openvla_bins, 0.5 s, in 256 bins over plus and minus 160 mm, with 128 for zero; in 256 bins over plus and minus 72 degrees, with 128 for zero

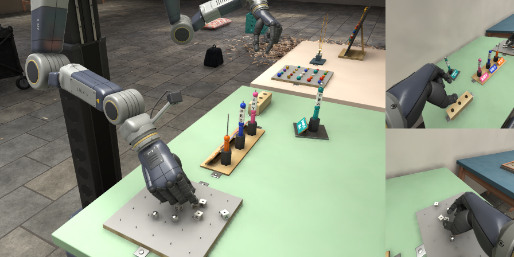R -2 140 699, 53 69 49, 20 46 -87, 9, tips 15 29 124, 15 63 125, 6 43 75, -10 41 66, -22 39 59. L 241 -277 1131, -21 97 11, -63 -22 74, 18, tips 15 -23 124, 15 -71 126, 6 -43 74, -10 -40 66, -21 -39 59. Base. Camera 487, 0 -88 -47

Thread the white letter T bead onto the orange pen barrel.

127 140 133 128 128 127 25 128 128 128 128 128 128 128 128 128 128 128 128 128 128 128 128 128 128 128 128 128 48 128 128 128 128 128 128 128 128 128 128 128 128 128 128 128 128 128 128
